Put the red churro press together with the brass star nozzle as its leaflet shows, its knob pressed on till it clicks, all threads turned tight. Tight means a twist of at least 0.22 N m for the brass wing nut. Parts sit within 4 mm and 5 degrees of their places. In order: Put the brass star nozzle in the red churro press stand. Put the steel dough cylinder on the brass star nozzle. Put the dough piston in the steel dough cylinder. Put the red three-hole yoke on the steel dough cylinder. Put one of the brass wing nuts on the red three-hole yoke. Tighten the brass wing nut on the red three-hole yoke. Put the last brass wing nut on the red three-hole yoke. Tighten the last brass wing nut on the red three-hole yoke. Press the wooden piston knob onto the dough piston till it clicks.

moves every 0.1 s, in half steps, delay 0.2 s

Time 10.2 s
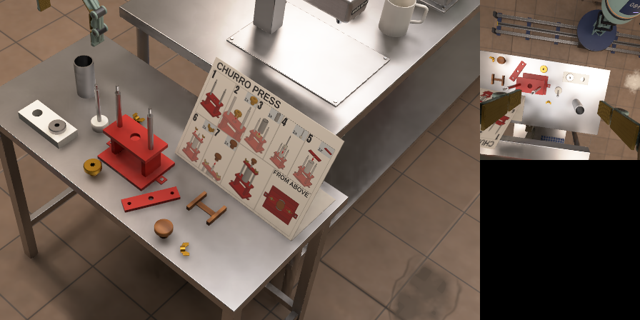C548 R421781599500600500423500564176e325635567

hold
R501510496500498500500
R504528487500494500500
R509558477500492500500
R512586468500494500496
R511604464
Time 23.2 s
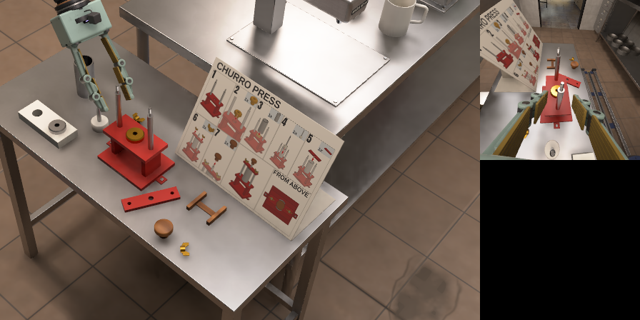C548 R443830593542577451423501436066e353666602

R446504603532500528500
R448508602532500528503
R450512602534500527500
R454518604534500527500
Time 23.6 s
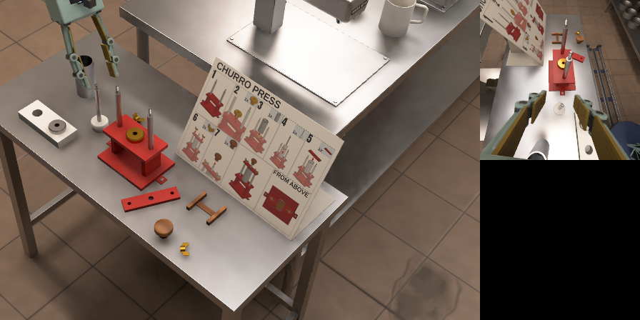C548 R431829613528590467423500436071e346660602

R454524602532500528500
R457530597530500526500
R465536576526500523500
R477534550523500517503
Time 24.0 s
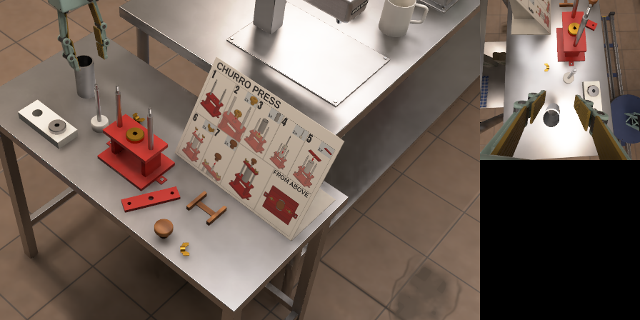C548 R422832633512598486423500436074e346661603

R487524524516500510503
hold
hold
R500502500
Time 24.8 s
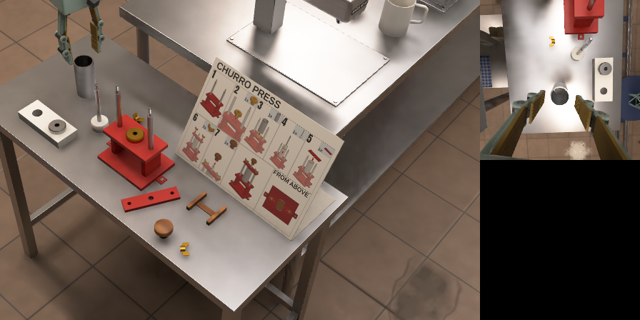C548 R416838645501600500423500436077e350665604

R498534502
R500544502
R498540502
R500536500
R500536500
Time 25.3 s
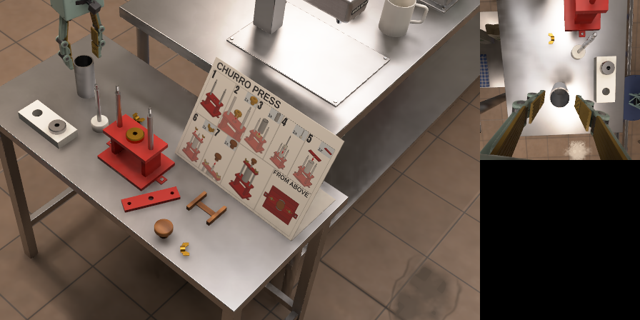C548 R416844645499600499423499436078e353668606

R500522500
hold
hold
R500500500502500500460
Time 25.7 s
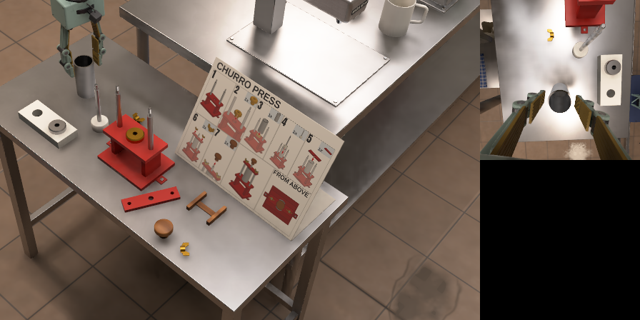C548 R416850645499600500423499436078e356672607

R500500500500500500460
R500500498500500500460
R500500500500500500460
R500500500500500500460
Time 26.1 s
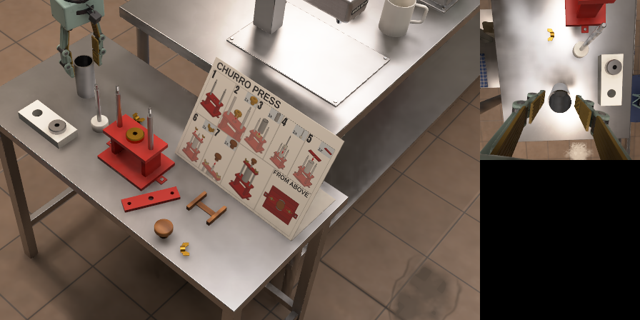C548 R416850645500600500423500436075e356672607

R500500500500500500490
R500500500500500500490
R500500500500500500490
hold
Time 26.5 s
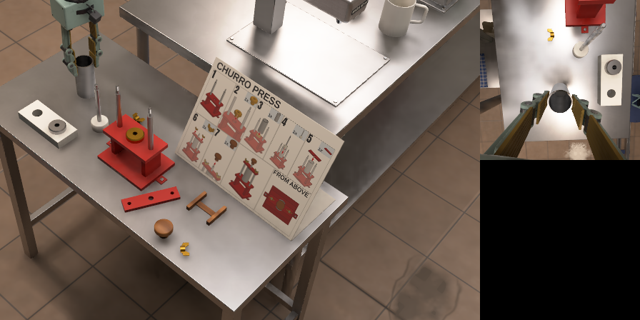C548 R416850645500600500423500436056e356672607

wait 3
R507480495
R516460486
R536436469
R556428455
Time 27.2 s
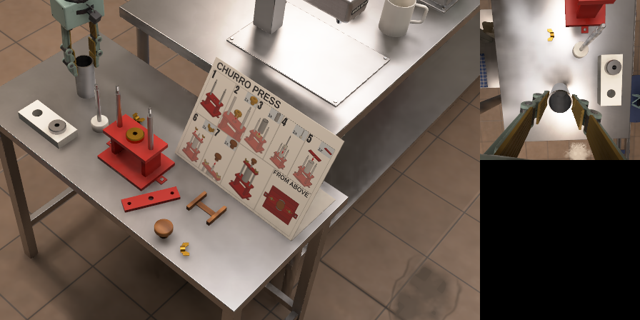C548 R417850645500600500423500436056e356671607

R575434443
R584446439
R588460437
R587462433
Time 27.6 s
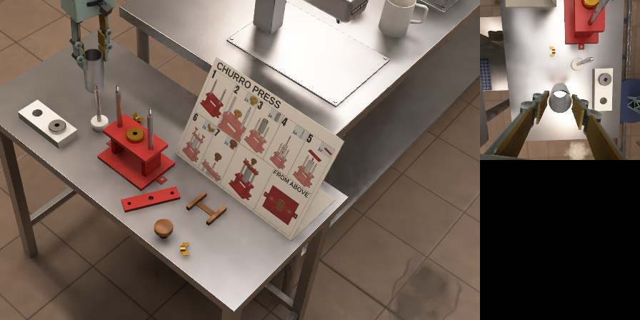C548 R427836637499600500423499436056e356667598

R582462427
R580460426
R576460422
R571458421
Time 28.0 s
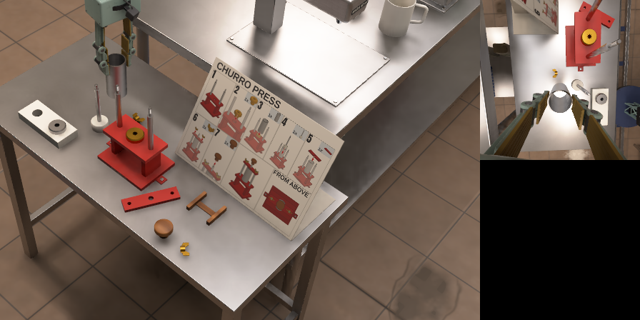C548 R444829623498600500423499436056e362668588

R566460414
R558460411
R537468410
R515478411
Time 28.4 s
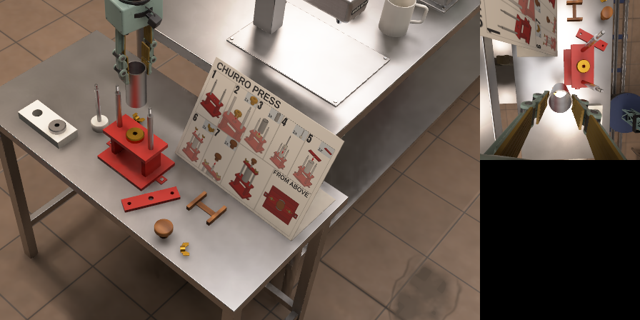C548 R459821607499600500423499436056e367669577

R491490412498502498500
R474500419
R471508440
R478512461
